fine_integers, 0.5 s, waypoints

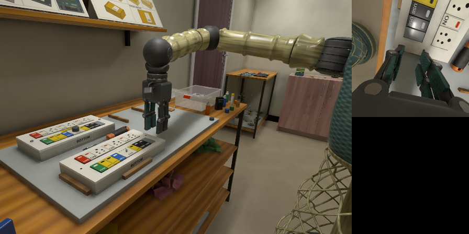R 727 -253 873, 0 0 -100, 68 -73 0, 36. Base. Camera 841 388 1138, -26 -91 -34, -97 25 5
72657,-25267,87313,29217,11521,25,3550,0,0,0

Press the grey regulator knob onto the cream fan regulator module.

57233,-36205,87350,29252,11522,-134,3551,-3,0,-2
